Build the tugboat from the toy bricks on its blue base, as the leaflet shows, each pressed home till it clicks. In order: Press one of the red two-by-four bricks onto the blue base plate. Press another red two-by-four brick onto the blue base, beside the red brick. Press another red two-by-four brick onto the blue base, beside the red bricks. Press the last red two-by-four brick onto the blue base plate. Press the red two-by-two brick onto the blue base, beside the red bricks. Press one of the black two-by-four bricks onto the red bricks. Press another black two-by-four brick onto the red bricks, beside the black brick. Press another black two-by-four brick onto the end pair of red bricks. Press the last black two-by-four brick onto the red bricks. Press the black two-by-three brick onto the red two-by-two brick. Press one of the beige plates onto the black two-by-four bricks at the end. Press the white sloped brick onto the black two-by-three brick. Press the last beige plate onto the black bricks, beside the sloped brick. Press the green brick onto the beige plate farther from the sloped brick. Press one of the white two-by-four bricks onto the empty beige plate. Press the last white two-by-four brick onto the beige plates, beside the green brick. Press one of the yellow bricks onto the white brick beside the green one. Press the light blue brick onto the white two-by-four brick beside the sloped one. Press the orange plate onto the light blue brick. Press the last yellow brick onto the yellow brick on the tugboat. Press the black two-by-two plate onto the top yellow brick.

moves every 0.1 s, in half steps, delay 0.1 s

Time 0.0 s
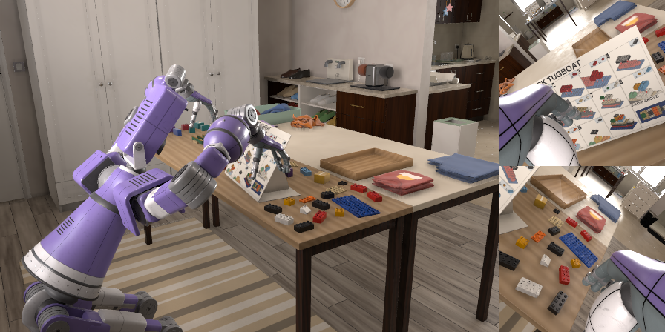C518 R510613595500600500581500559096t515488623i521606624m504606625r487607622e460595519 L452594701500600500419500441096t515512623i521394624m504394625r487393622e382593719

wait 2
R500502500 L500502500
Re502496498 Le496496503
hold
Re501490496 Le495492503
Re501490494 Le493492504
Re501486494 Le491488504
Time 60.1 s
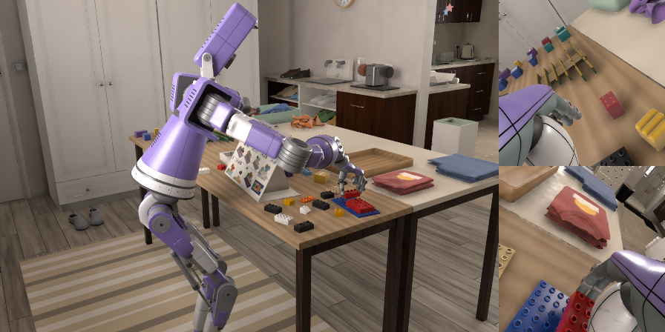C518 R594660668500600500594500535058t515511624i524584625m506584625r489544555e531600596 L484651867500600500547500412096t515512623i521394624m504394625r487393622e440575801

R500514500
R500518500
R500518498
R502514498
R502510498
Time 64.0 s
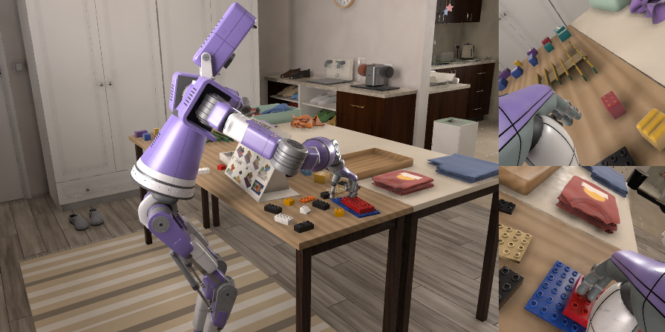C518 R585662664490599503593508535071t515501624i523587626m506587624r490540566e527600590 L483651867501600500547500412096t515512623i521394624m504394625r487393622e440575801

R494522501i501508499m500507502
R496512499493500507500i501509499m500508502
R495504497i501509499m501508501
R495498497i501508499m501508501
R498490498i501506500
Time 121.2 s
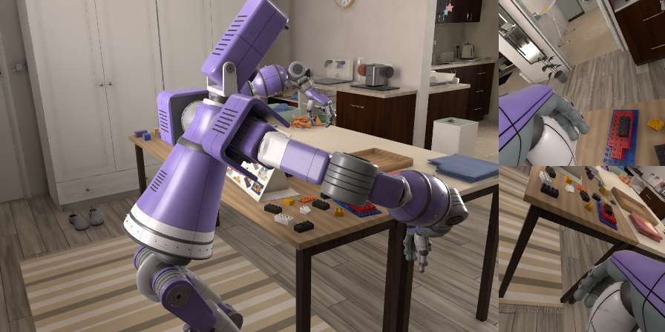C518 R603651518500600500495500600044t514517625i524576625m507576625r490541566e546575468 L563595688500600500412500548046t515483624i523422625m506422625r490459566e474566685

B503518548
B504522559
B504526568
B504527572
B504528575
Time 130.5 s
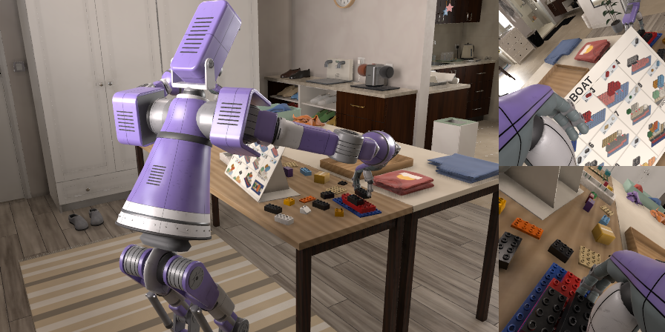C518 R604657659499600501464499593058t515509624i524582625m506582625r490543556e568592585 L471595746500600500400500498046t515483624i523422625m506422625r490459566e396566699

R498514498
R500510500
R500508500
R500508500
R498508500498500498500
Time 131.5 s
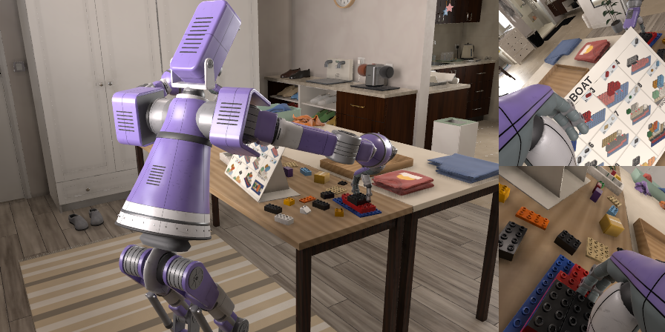C518 R603661659502600494464506593058t515508624i524581625m506581625r490543556e568592588 L471595746500600500400500498046t515483624i523422625m506422625r490459566e396566699

R501518496513500505500
R501512496511500506500
R501508496
R500506498t502529496i499488499m500487497
hold
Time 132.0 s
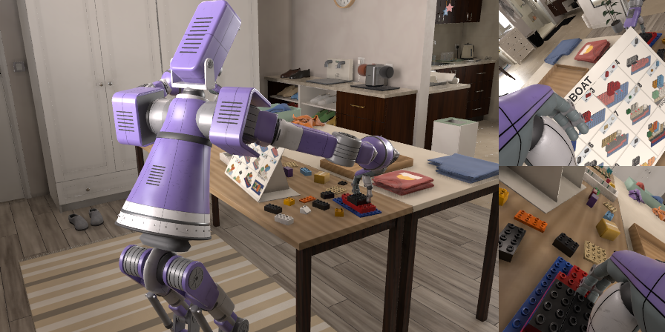C518 R603661659500600501464499593058t515508624i524581625m506581625r490543556e567594586 L471595746500600500400500498046t515483624i523422625m506422625r490459566e396566699

hold
R500506500t501515499i499494500m500493499
R500504500t500499500i500499500m499500500
R500500498i500501500m500501500
R500494498t500499500i500502500m500501500
R500480500t500499500i500502500m500502500
R500466498500500500500t500498500i500503500m500503500
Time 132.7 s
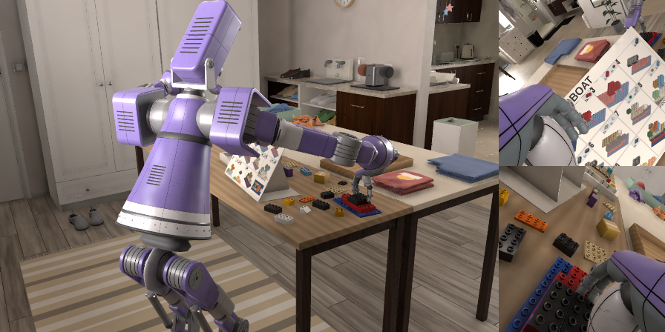C518 R603660659499600501464499593063t515506624i524584625m506583625r490543556e568593585 L471595746500600500400500498046t515483624i523422625m506422625r490459566e396566699

R505468487495500497500t500493500i500508500m500509500r500499504
R510478471491500496500t500495500r500498506
R514490460487502495500t500498500m500505500r500497507
R517498456485502495500r500499505
R514504467487500497500r500500504
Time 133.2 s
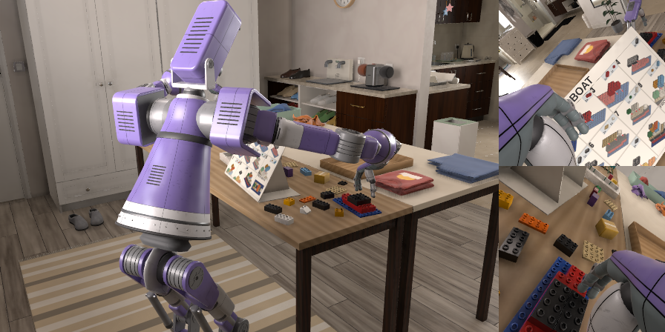C518 R606655652503600493465507593076t515501624i524592626m506592625r490540562e570589579 L471595746500600500400500498046t515483624i523422625m506422625r490459566e396566699

R507510482
R503518493495500505500r500500502
R504524499494502509500
R503528504495502513500
R502536500494502509500
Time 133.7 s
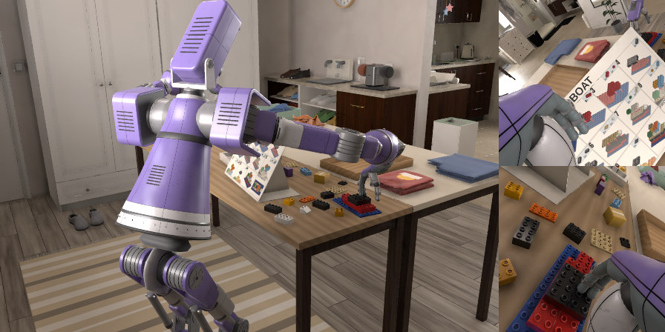C518 R607657649499599488465511593073t515501624i524590626m507590625r490540566e569590585 L471595746500600500400500498046t515483624i523422625m506422625r490459566e396566699

R500536498498498492500i500504500m500503501e500504490
R495530497501496477500m499505502
R495520495i499508499m499507502
R499512496493500495500m499507501
R502504498i500507499m499507501
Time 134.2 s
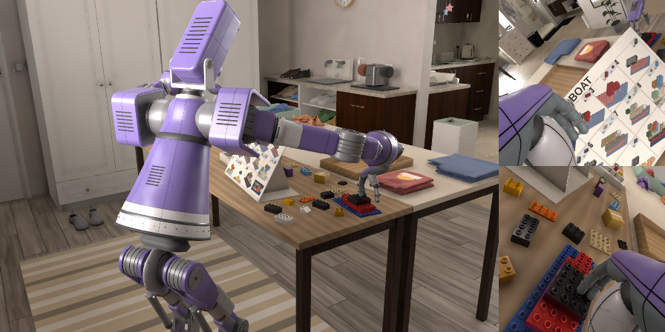C518 R607657648505600492465509593073t515501624i523589625m506589625r490540566e570589579 L471595746500600500400500498046t515483624i523422625m506422625r490459566e396566699

R502496498492500500500i500507499
R502488498i500506500
R500484500i501503500m500503501
R500488500i501499501m501499500
Ri500496500m501497499
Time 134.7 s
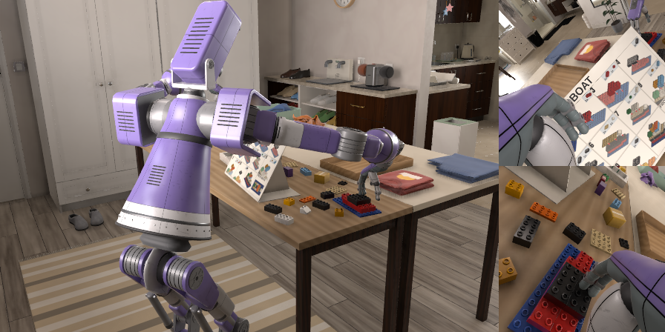C518 R607655648504599489465512593080t515501624i524597625m505596626r490540566e570587578 L471595746500600500400500498046t515483624i523422625m506422625r490459566e396566699

Ri500496500m501496499
R500500500i500497500
R498498500t500499500i500501500m500501500
R489490504m500501500
R477482507502498502500t500499500i500501500
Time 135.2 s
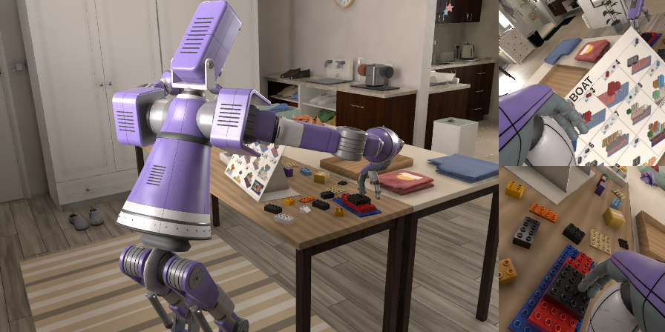C518 R607654648504599488465512593077t515501624i524593625m507593625r490540566e570587578 L471595746500600500400500498046t515483624i523422625m506422625r490459566e396566699

R452484514503492504500
R431490522505486503500
R408498531507482505500
R398502531507478505500e500498488
R390506533507476505500
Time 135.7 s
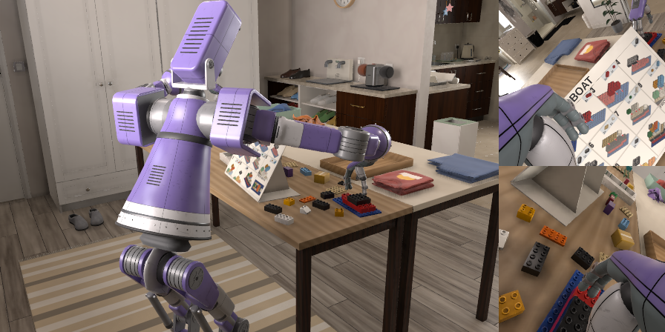C518 R590651654503600493455508589078t515500624i524594625m507593625r490540566e570586573 L471595746500600500400500498046t515483624i523422625m506422625r490459566e396566699

R391510535507478507500
R404522530507480507500
R422530526507482505500
R452540516505488503500
R481542506
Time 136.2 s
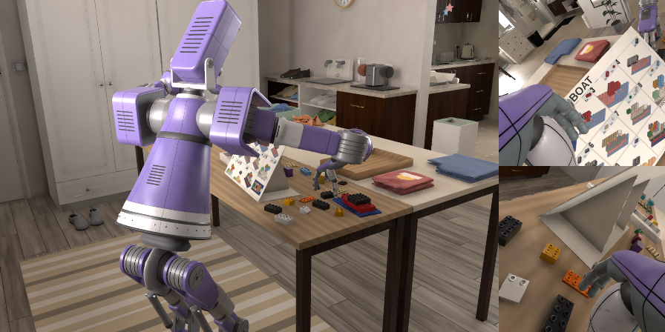C518 R565656662500600499438501579078t515500624i524594625m507593625r490540566e569591575 L471595746500600500400500498046t515483624i523422625m506422625r490459566e396566699

R496528499
R500510500
hold
hold
R500514500
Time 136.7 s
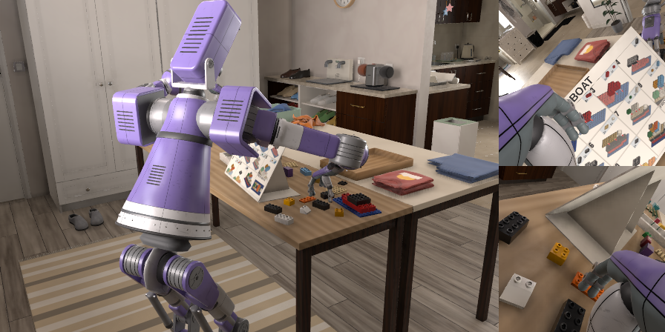C518 R564661662500600500438500578078t515500624i524594625m507593625r490540566e569593576 L471595746500600500400500498046t515483624i523422625m506422625r490459566e396566699

R500528500e499506506
R500532500
R502528502
R500518500
hold
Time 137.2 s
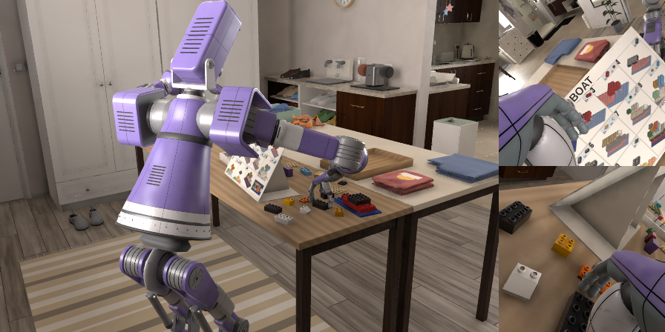C518 R564668662499600500438500578078t515500624i524594625m507593625r490540566e568595578 L471595746500600500400500498046t515483624i523422625m506422625r490459566e396566699

R500500500
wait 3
Rt500506500i500493500m500494500
Rt500512500i500487500m500489500
Rt500513500i500487500m500488500
Rt500505500i500497500m500498500
Rt501517499i499493500m500495499r500500498
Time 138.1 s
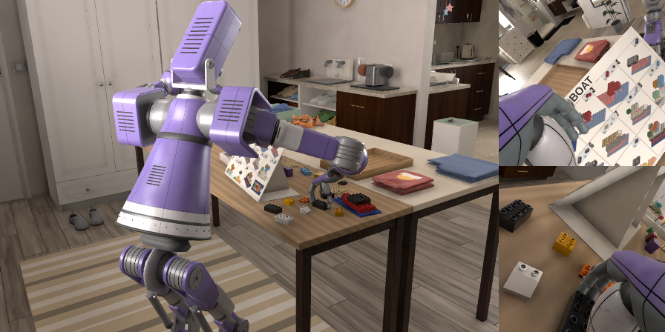C518 R564668662500600500438500578060t515508624i524583625m507584625r490540566e568595578 L471595746500600500400500498046t515483624i523422625m506422625r490459566e396566699

Rt502532495i499486499m499488497r500500497
Rt503538491i498481498m499482496r500500497
Ri498480497r500500497
R500490500t503538491i498477497m500479496r500500497
R500470500t503536492i499478497m500480496r500500497
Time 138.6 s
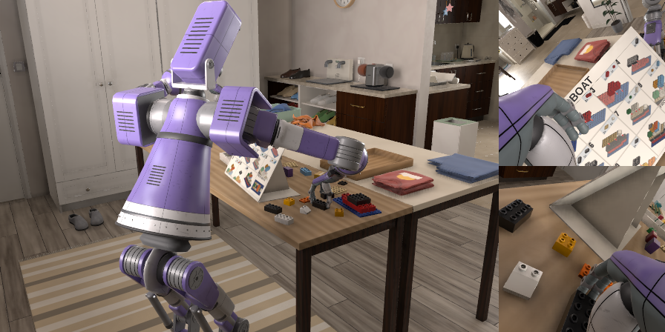C518 R564668662500600500438500578057t515512624i523584625m506584625r490540562e568595577 L471595746500600500400500498046t515483624i523422625m506422625r490459566e396566699

R504454499500508500500t502533493i499480498m500482497r500500497
R509446496500526500500t502529494i499484498m499486497r500501497
R517448492500542500500t502524496i499487499m499488498r500501497
R524458489500550500500t501521497i499489499m500490498
R532468487500554500500t501519497r500501498
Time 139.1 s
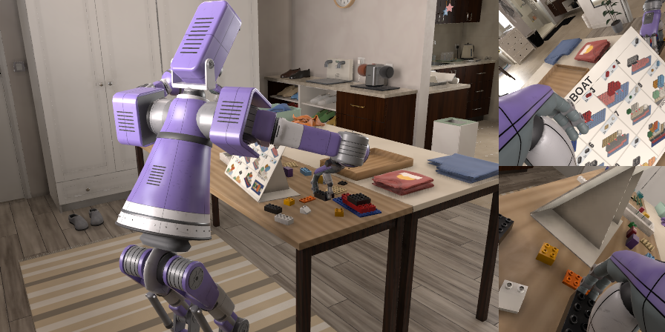C518 R567656661500600500456500590058t515510624i524583625m506584625r490541557e570587569 L471595746500600500400500498046t515483624i523422625m506422625r490459566e396566699

R538474486502556500500
R540480486502556500500t501522497i499488499r500502499
R543486483500558500500t502526497i499486499m499488498
R545490482500558502500t502529495i499485498m499487497e499480478
R545494481500558502500
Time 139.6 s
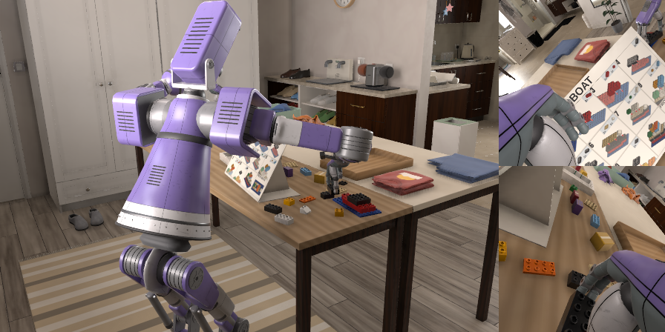C518 R577650657500600500506500600058t515510624i524583625m506583625r490543555e570582561 L471595746500600500400500498046t515483624i523422625m506422625r490459566e396566699

R545494482500558500500t502530495i499484498m500486497
R545498482500556500500
R545496482500556500500
R545498482500556500500
R545500482500556500500t503529496i498486499m499487498
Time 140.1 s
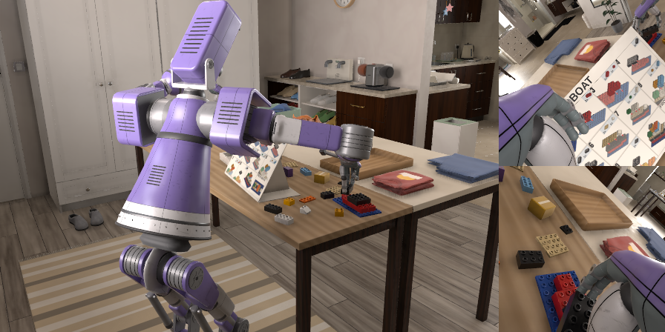C518 R589649652499600500555500583058t515510624i524582625m507583625r490544555e570581559 L471595746500600500400500498046t515483624i523422625m506422625r490459566e396566699

R543502483500556500500
R545504482500558498500t503528496m499488498
R545506482500558498500
R540516484500548500500t502528495i499484498m500486497
R527530490500530500500t502529494
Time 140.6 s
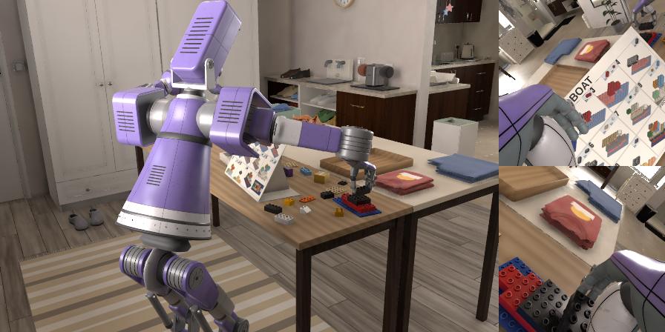C518 R601650647500600501589500545058t515510625i523583626m506583625r490544555e570584563 L471595746500600500400500498046t515483624i523422625m506422625r490459566e396566699

R515530493498516500500
R505516497
hold
Rt501528495
Rt501527496i499485499m500487498
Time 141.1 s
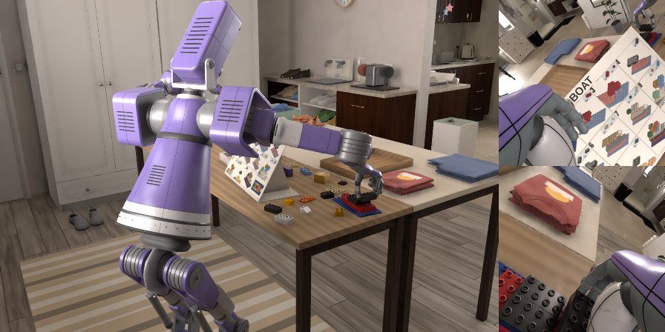C518 R604655646500600500593500536058t515511624i524583625m507583625r490544555e570586564 L471595746500600500400500498046t515483624i523422625m506422625r490459566e396566699

Rt501526496i499486498
Rt501525497m499488498
Rt501524497i499487499m499489498
Ri499488499
Rt502525496
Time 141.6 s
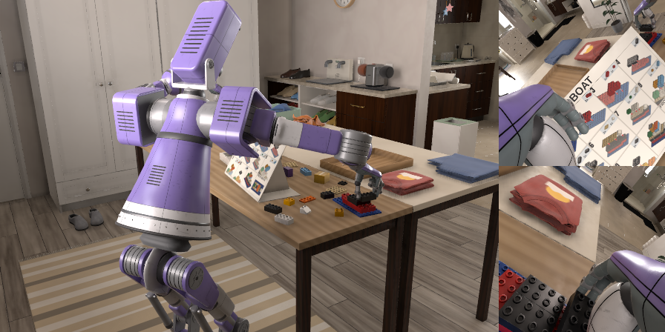C518 R604655646500600500593500536058t514510624i524583625m506583625r490544555e570586564 L471595746500600500400500498046t515483624i523422625m506422625r490459566e396566699

Rt502527496i499486499m500488498
R500504500500502498500t502529495i499485498m500487497
R500508500502504498500
R498514498t503530495
R500516500
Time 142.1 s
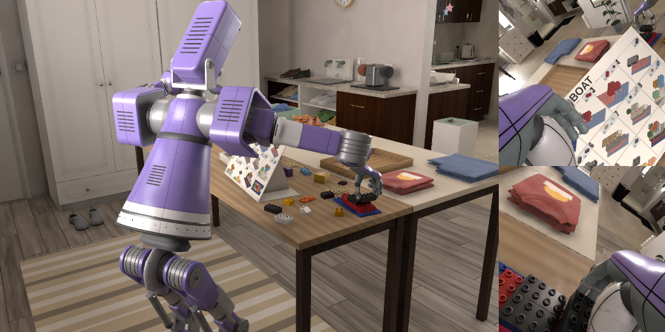C518 R604656646501600501594499534058t515510624i524582625m507583625r490544555e570587565 L471595746500600500400500498046t515483624i523422625m506422625r490459566e396566699

R500518500
R498518502t502529495
R498514502e502498508
R500508502e501498506
R500506500e501500504
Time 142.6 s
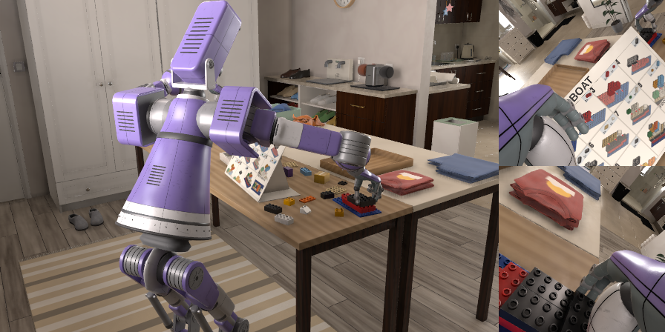C518 R604660646501600501594499534058t515510624i524582625m507583625r490544555e570588566 L471595746500600500400500498046t515483624i523422625m506422625r490459566e396566699

R500508500
R502508500499500504500t503528496i498486499m499488498
R502510502495500513500
R502512502495500513500
R502516500496500509500
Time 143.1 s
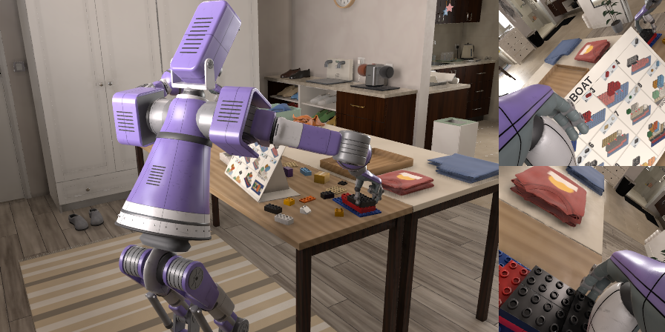C518 R604661647495600499594505534058t515510624i523582625m506583625r490544555e570588568 L471595746500600500400500498046t515483624i523422625m506422625r490459566e396566699

R500518498498500500500
R497518496502502489500t503530495
R495516497503502487500
R497510496503500493500t504532494i499486498m500488497
R500506498t504532494i499485498m500487497
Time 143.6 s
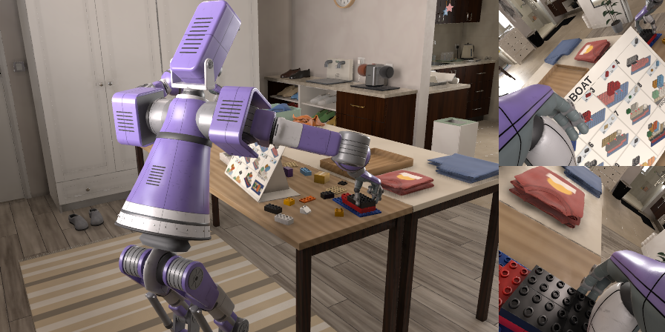C518 R604662647500600501594499534058t514510624i523582625m506583625r490544555e569588567 L471595746500600500400500498046t515483624i523422625m506422625r490459566e396566699

hold
Rt503531494
Rt503530495m500487498
hold
Rt501515499i500493499m500494499
R500504498t500501500i500500501m499500500
R500502498t500499500i500501500m500501500
R500500498t500499500i500501500m500501500
R500488500t500498500i500502500m500502500
R500468500t500498500i500502500m500502500
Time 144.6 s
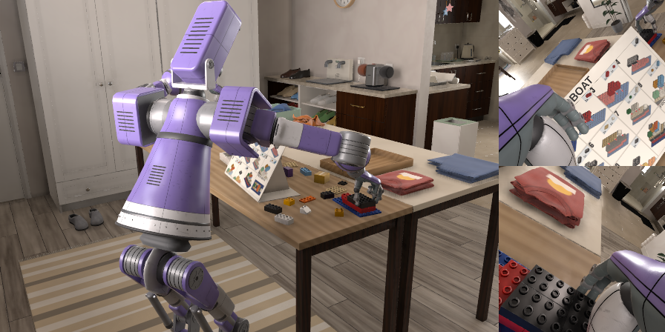C518 R604662646500600501594499534062t514508624i524585625m506585625r490544555e569588566 L471595746500600500400500498046t515483624i523422625m506422625r490459566e396566699

R493460497498500502500t500492500i500508500m500508500r500498504
R480470492497500507500t500494500i500506500m500506500r500497506
R467486488494498511500r500497507
R458494486493496516500r500499506
R461502488495498513500t501500500r500500504
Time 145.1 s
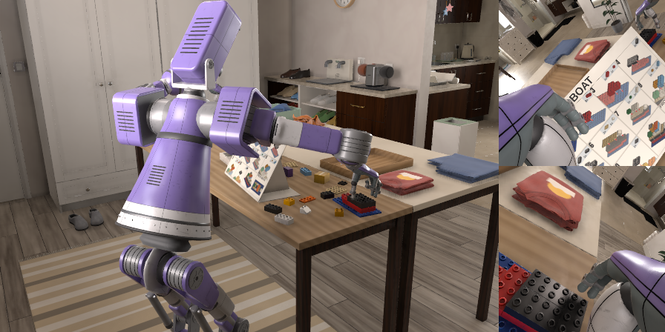C518 R599655644495600498594506535076t514501624i524592626m506592625r490540562e570585563 L471595746500600500400500498046t515483624i523422625m506422625r490459566e396566699

R474506491496498509500
R487514495501500506500r500500501
R497520496507502507500r500500501
R501526496511502506500
R501536494511500506500
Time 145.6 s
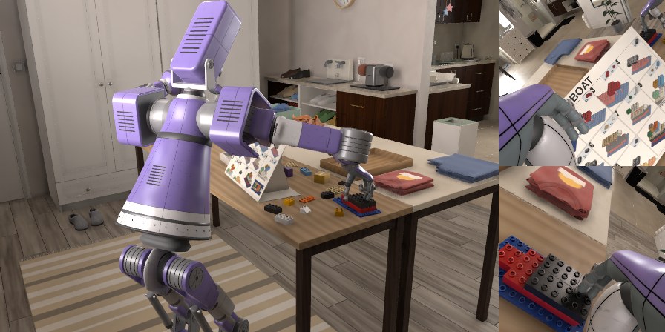C518 R594656643488599501593511535075t515501624i523591626m506592625r490540566e569584561 L471595746500600500400500498046t515483624i523422625m506422625r490459566e396566699

R499540496501500504500
R496534501482498500500i501505499m500504502
R496526503475498499500i501506499m500506502
R498516500485498505500i501507499
R497506496496500509500i501508500m501507502
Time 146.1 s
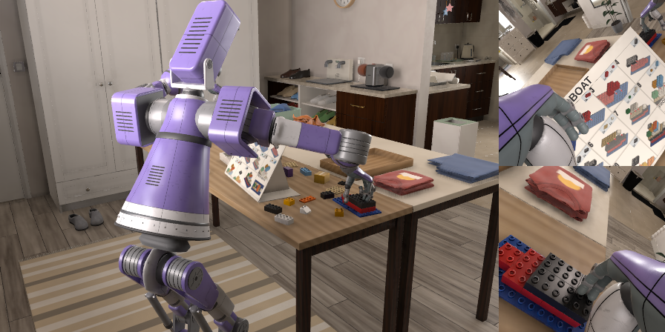C518 R594658643493600496593508535072t515501624i523588625m506588624r490540566e570586563 L471595746500600500400500498046t515483624i523422625m506422625r490459566e396566699

R497500495i501508500m501507502
R497492496i501507500m501507502
R498486498i501505499
R500486500
R500492500i500498500m500497499
